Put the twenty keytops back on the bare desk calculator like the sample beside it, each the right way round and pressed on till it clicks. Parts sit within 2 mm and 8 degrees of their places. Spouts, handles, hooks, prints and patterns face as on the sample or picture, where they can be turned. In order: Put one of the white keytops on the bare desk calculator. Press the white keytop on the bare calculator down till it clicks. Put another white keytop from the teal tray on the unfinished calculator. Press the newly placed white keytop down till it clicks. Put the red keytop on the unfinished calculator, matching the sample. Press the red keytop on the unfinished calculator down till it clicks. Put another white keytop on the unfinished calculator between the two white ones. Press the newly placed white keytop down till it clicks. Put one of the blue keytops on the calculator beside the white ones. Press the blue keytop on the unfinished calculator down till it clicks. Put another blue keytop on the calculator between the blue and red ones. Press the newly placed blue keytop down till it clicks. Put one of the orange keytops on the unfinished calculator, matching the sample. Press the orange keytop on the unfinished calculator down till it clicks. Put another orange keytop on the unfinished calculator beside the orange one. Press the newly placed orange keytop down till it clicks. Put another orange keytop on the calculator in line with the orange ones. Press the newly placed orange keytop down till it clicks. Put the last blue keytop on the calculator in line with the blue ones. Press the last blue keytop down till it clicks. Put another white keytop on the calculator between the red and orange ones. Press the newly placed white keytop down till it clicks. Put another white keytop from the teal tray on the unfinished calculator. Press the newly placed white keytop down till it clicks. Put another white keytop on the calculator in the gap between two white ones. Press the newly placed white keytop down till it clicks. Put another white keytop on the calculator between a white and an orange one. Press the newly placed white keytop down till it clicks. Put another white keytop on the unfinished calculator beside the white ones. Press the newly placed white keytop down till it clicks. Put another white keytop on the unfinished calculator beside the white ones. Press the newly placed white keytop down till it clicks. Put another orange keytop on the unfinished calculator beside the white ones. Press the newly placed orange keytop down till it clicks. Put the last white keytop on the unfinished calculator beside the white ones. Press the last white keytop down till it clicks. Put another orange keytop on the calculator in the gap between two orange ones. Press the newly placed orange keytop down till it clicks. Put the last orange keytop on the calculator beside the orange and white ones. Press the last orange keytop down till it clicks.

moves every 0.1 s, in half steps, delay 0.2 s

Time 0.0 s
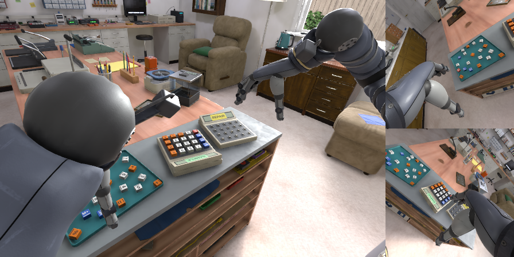C533 R548558369500600500426500567096t515488623i521606624m504606625r487607622l472604602e632538391 L465569305500600500574500433096t515512623i521394624m504394625r487393622l472396602e459553218

hold
B501500504
B505500515
B510500530
L496502499 B514501544
R492502500 L494502498 B517501555
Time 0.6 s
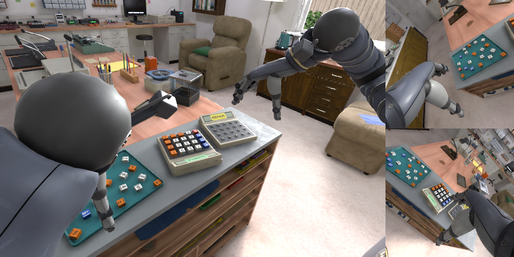C533 R540558368500600500422500562096t515488623i521606624m504606625r487607622l472604602e625538394 L461569299500600500578500438096t515512623i521394624m504394625r487393622l472396602e459553214

R495500496 B520501563
L499500497 B523501569
B524502573
B524502574
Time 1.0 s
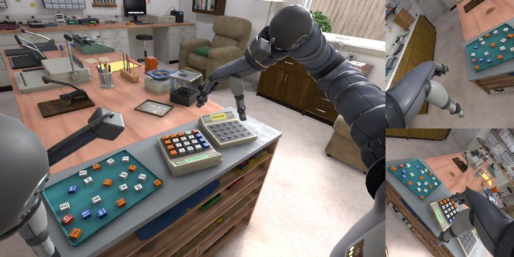C533 R515558362500600500413500548096t515488623i521606624m504606625r487607622l472604602e592538402 L449569281500600500587500452096t515512623i521394624m504394625r487393622l472396602e463553195

B522502569
B520501562
L504498499 B518501553
L504498501 B514501543
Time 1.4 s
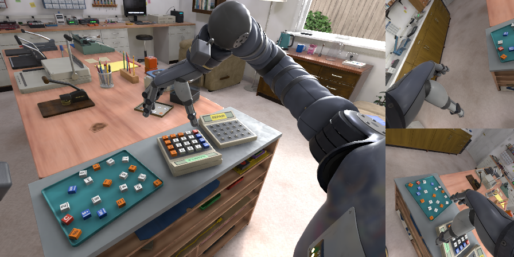C533 R484558348500600500404500527096t515488623i521606624m504606625r487607622l472604602e554538405 L439570254500600500596500473096t515512623i521394624m504394625r487393622l472396602e471553175

R501500503 B510501530
B505500515
R505498504 L503498503
L503498505
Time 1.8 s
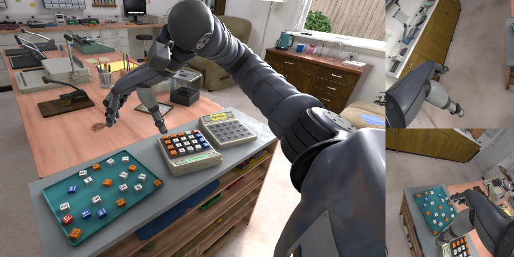C533 R474558342500600500402500520096t515488623i521606624m504606625r487607622l472604602e536538404 L436570244500600500598500480096t515512623i521394624m504394625r487393622l472396602e476553166

hold
hold
R499500497
hold
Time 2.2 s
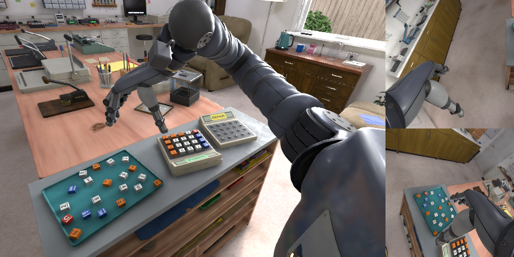C533 R475558343500600500402500520096t515488623i521606624m504606625r487607622l472604602e537538404 L437569245500600500598500480096t515512623i521394624m504394625r487393622l472396602e475553167

hold
hold
hold
hold
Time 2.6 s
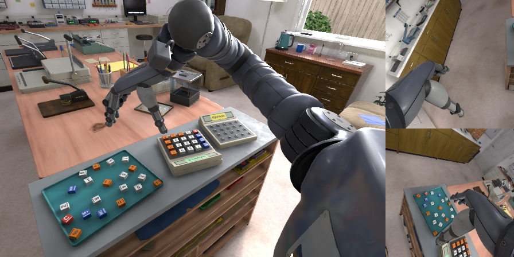C533 R475558342500600500402500520096t515488623i521606624m504606625r487607622l472604602e537538404 L437569245500600500598500480096t515512623i521394624m504394625r487393622l472396602e475553167

R500494500 L500494500
R500480500e500482500 L500480500e500482500
R500464500e500466500 L500464500e500466500
R500456500e500458500 L502456501e500458500
R502460501e500462500 L502462501e500462500
R500474500e501470503 L500474500e501470498
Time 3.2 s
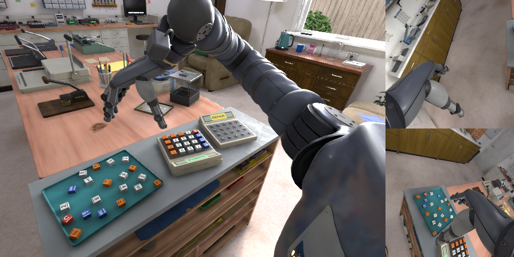C533 R475551342500600500402500520096t515488623i521606624m504606625r487607622l472604602e537532404 L437563245500600500598500480096t515512623i521394624m504394625r487393622l472396602e475547167

hold
R500500500
hold
hold
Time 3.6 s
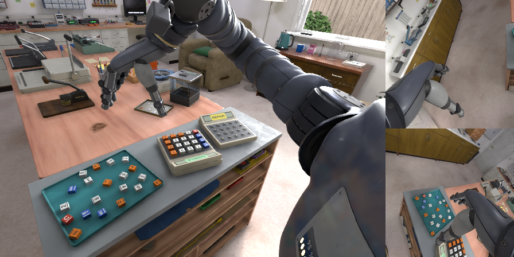C533 R475548342500600500402500520096t515488623i521606624m504606625r487607622l472604602e537528404 L437560245500600500598500480096t515512623i521394624m504394625r487393622l472396602e475543167

hold
hold
Ri498500500m500487500r500495501
Ri496500500m500461491r500472499l501485506
Ri495500500m501443468r501440477l505454502
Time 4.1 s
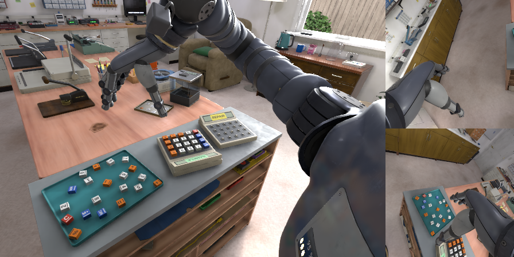C533 R475548342500600500402500520096t515488623i521606624m504604625r487606622l472604602e537528404 L437559245500600500598500480096t515512623i521394624m504394625r487393622l472396602e475543167

Rm502453453r502441452l507436478
Ri498500500m502476459r504465447l506452454
Rr502491466l504479458
Rl501499476
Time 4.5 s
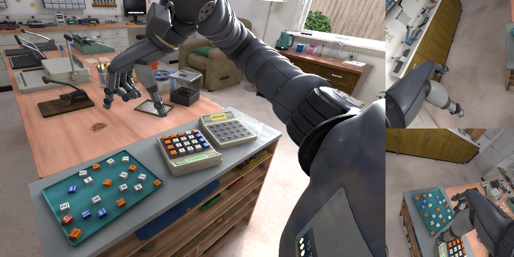C533 R475548342500600500402500520072t515488623i516604624m506545582r490540579l478540584e537528404 L437559245500600500598500480096t515512623i521394624m504394625r487393622l472396602e475543167

Rr500500497l501500495
Rl501500498
Rl501500499e513482500
Re523468501
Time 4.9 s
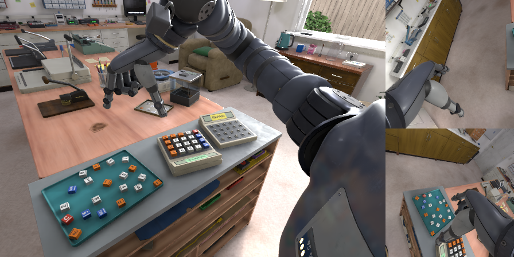C533 R475548342500600500402500520072t515488623i516605624m506544575r490540567l479538562e537528404 L437559245500600500598500480096t515512623i521394624m504394625r487393622l472396602e475543167

Re523466499
Rl500501499e521470498
Re522470496
Re522470496
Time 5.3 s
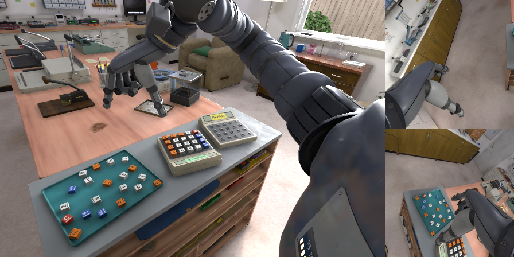C533 R475548342500600500402500520072t515488623i516605624m506544575r490540566l479538561e541521404 L437559245500600500598500480096t515512623i521394624m504394625r487393622l472396602e475543167

Re518472495
hold
hold
hold
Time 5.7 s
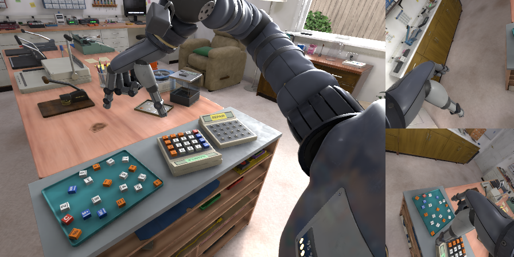C533 R475548342500600500402500520072t515488623i516605624m506544575r490540566l479539560e545516403 L437559245500600500598500480096t515512623i521394624m504394625r487393622l472396602e475543167

R495502503500494500500t500502500i500499500
R487504507500486500500t500510501i499491501
R472512515500482500500t500512501i500489501
R462520520500478500500t500515501i500484501
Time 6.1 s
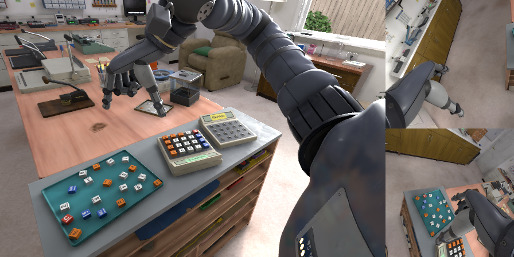C533 R474549343500600500401500515067t515491624i515602624m506544575r490540566l479539560e545517404 L437559245500600500598500480096t515512623i521394624m504394625r487393622l472396602e475543167

R458530521500476500500t500514500i500486500
R458536521499476502500t500513500i500487500
R458540521499476502500t500514500i500487500
R458544521500476500500t500513500i500487500
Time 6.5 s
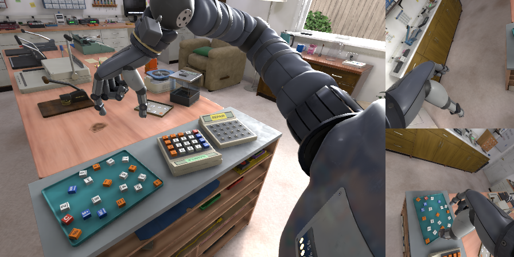C533 R464556348500600500400500495038t515510624i515582625m506544575r490540566l479539560e545523405 L437559245500600500598500480096t515512623i521394624m504394625r487393622l472396602e475543167

R457550522500476500500t500511500i500488500e495516503
R457552522499476502500t500509500i500495500
R458554521499478502500t500506500i500496500
R458560521500478500500t500502500i500497500
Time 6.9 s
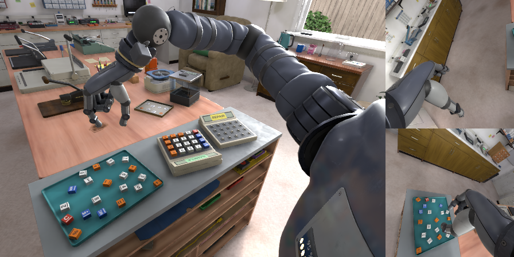C533 R456565352500600500402500479020t515522624i515570625m506544575r490540566l479539560e543527406 L437559245500600500598500480096t515512623i521394624m504394625r487393622l472396602e475543167

R458562521500476500500t500502499m500500499
R458564521499476502500t501515496i502484496m500500497r500500498l500500498
R458568521499476502500t500506499i500494499m500500499r500500499l500500499
R458570521500476500500t501516496i502485495m500500498r500500497l500500498
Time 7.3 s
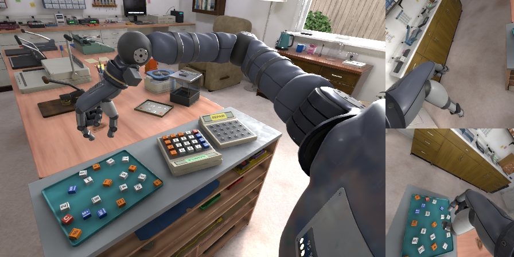C533 R447579357500600500407500463011t515528623i516565625m506544574r490540566l479539560e538532405 L437559245500600500598500480096t515512623i521394624m504394625r487393622l472396602e475543167

R458572521500476500500t499492502i498508502m500500502r500500501l500500501e464522489
R458576521501476503500
R458578521501476503500i498511503
R460580521500476500500
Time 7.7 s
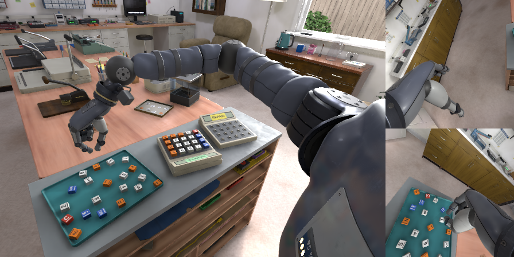C533 R436597362500600500417500444010t515529624i515565625m506544574r490540566l478539559e531538403 L437559245500600500598500480096t515512623i521394624m504394625r487393622l472396602e475543167

R458582521500476500500
R461582519499476502500
R471562514501480503500
R482538509501484503500
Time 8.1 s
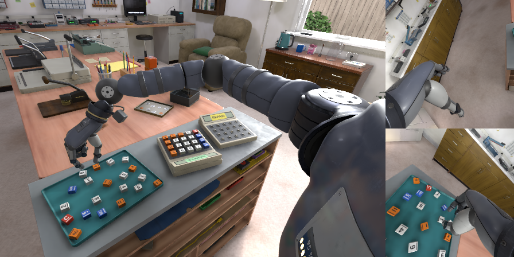C533 R428612365501600499427500432014t515526624i515567625m506544575r490540566l478539560e520549397 L437559245500600500598500480096t515512623i521394624m504394625r487393622l472396602e475543167

R492514506
R497504501
R500498500500500500500e500492500
hold
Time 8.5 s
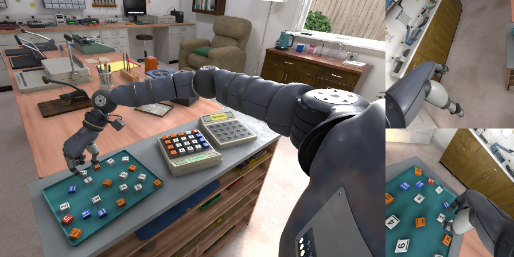C533 R426617367500600500432500427014t515526624i515567625m506544575r490540566l478539560e517553395 L437559245500600500598500480096t515512623i521394624m504394625r487393622l472396602e475543167

hold
R498514499
R496528499
R496540499
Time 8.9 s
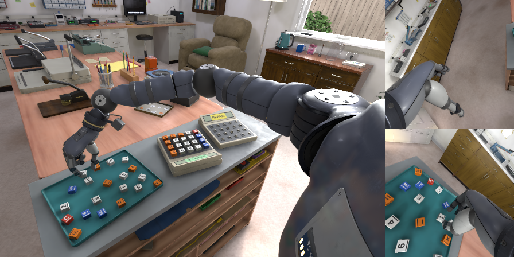C533 R426618367500600500432500427014t515526624i515567625m506544575r490540566l478539560e516552395 L437559245500600500598500480096t515512623i521394624m504394625r487393622l472396602e475543167

R496542499
R498532499
R500520500t500504500i500497500
R500510500t500505500i500496500
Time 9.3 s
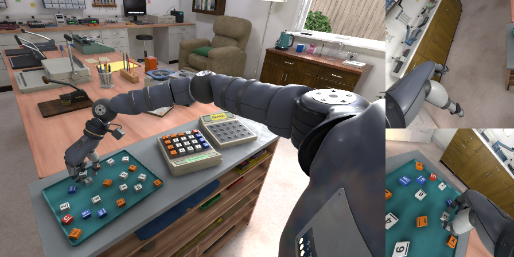C533 R425627367500600500432500427014t515526624i515567625m506544575r490540566l478539560e515557393 L437559245500600500598500480096t515512623i521394624m504394625r487393622l472396602e475543167

Ri500496500
R500502500t500504500i500496500
Rt501500500i500499500
Rt501505498i501494498m500500499r500500499l501500499
Rt501511497i502489497m500500497r500500497l501500497
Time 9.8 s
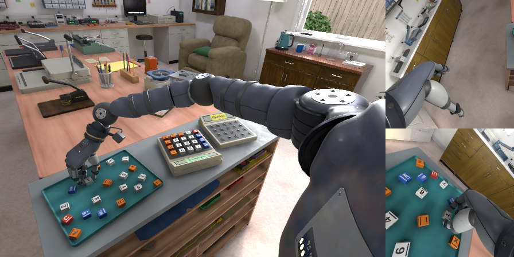C533 R425628367500600500432500427009t515530624i515563626m506544575r490540566l478539560e515558392 L437559245500600500598500480096t515512623i521394624m504394625r487393622l472396602e475543167

Rt501514496i502487496
Rm500500497r500500497
Rt501514496i502487496m500500497r500500497l501500497
R500496500502502501500m500500497
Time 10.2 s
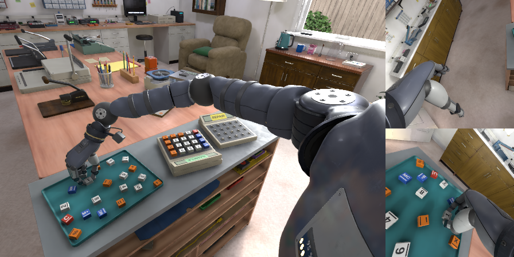C533 R425628367500600500432500427007t515531624i515562625m507544571r490540563l479539557e515558392 L437559245500600500598500480096t515512623i521394624m504394625r487393622l472396602e475543167

R500490500m500500497r500500497
R501478498500510500500m500500497r500501497l500500498
R503466499498520499500
R507454504500530500500m500500497r500501497l500501498e526454523
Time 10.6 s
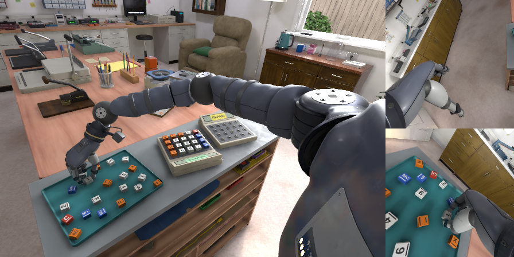C533 R425626366500600500429500429007t515531624i516562625m507544568r490540560l479539554e516556393 L437559245500600500598500480096t515512623i521394624m504394625r487393622l472396602e475543167

R516450509500536500500
R530454520500538500500m500500497r500501498
R544468526500540500500m500500497l500501499
R550482528500540500500
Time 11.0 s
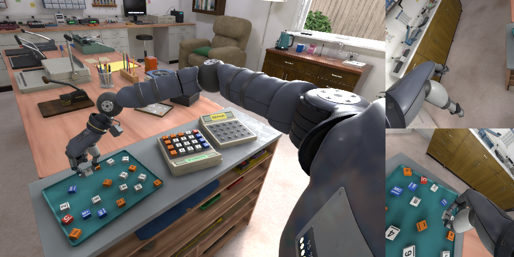C533 R430615369500600501412500452007t515531624i516562625m507544565r490541557l479540552e523546399 L437559245500600500598500480096t515512623i521394624m504394625r487393622l472396602e475543167

R550494528498538499500m500501499r499501499l500501499
R548500527498538499500
R548500527501540498500
R547500529501540498500
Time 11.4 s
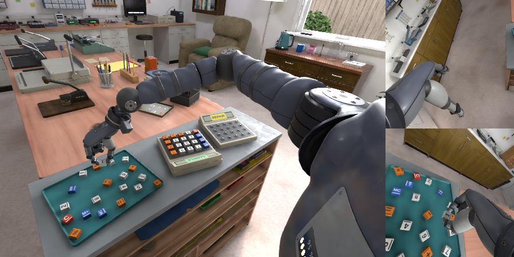C533 R441614375500600500402500480007t515531624i516562625m507545563r490542556l478541551e535542405 L437559245500600500598500480096t515512623i521394624m504394625r487393622l472396602e475543167

R547500529500540500500e546494512
R549500530500540500500
R548498527500540500500
R548500527500538500500
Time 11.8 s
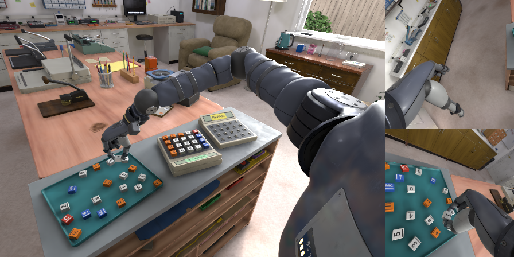C533 R451614382500600500400500509007t515531624i516562625m507545563r490542556l478542551e546541408 L437559245500600500598500480096t515512623i521394624m504394625r487393622l472396602e475544167

R550500528500538500500
R549500530500540500500
R547500529499540497500
R548500527499538497500
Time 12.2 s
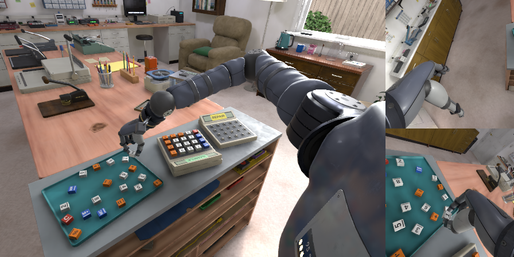C533 R461614387499600500406499534007t515531624i516562625m507545563r490542556l478542551e556543409 L437559245500600500598500480096t515512623i521394624m504394625r487393622l472396602e475544167

R548500527500538500500
R548500527500538500500
R549500530501538498500
R549500530501538498500
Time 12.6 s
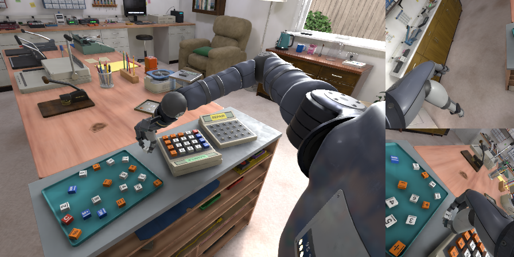C533 R472614394500600500422500563007t515531624i516562625m507545563r490542556l478542551e563544410 L437559245500600500598500480096t515512623i521394624m504394625r487393622l472396602e475544167

R548500527500540500500
R548500527500540500500
R550500528501538498500
R548500527501538498500
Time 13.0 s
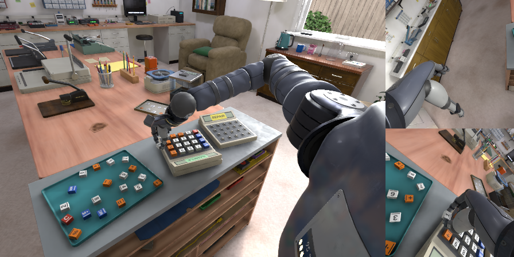C533 R482614400500600500441500581007t515531624i516562625m507545563r490542556l478542551e570545410 L437559245500600500598500480096t515512623i521394624m504394625r487393622l472396602e475544167

R547500529500538500500
R547500529500538500500
R550502528501538498500
R550500528501538498500
